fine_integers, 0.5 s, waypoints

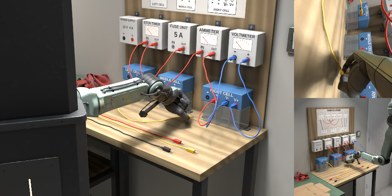R 347 -577 27, -15 -71 -69, 97 -24 4, 0, tips 21 42 128, 26 68 131, 8 53 80, -14 50 71. Base. Camera -955 -41 592, 91 -26 -33, -27 -96 0
34719,-57675,2729,19776,15276,-8062,0,2146,4247,12830,2578,6798,13052,819,5261,7966,-1364,4955,7138,0,0,0

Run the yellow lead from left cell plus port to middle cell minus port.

35020,-47416,7877,17204,16943,-7963,0,2476,5914,11944,2743,5319,12146,821,5363,7532,-1364,5079,6743,9,0,-2
